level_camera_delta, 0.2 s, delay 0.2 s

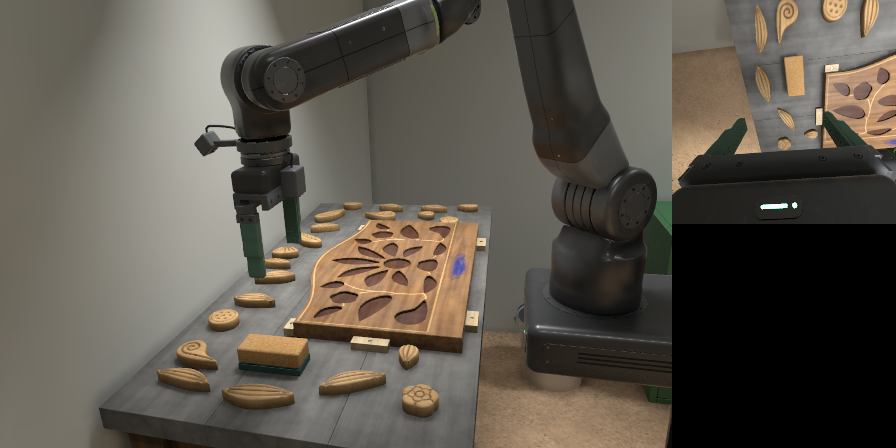R -97 254 664, 0 100 0, 31 0 95, 110. Base. Camera 1259, -2 32 95, 100 7 0

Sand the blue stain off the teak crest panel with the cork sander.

R500500500500500500500 B519470517
